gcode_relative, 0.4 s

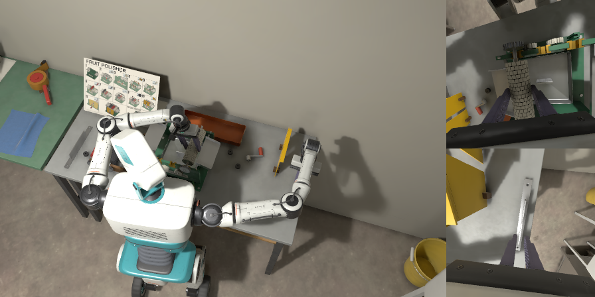R 353 -602 94, -25 5 -97, -20 -98 1, 19. L 443 -78 158, -2 -22 -98, 15 96 -22, 57. Base. Camera -559 -346 1832, 52 6 -85, 15 -99 2

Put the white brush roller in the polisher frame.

T2 G91 G1 X1.2 Y0.0 Z-10.2 A-0.8 B-1.8 C-0.1 S46.8
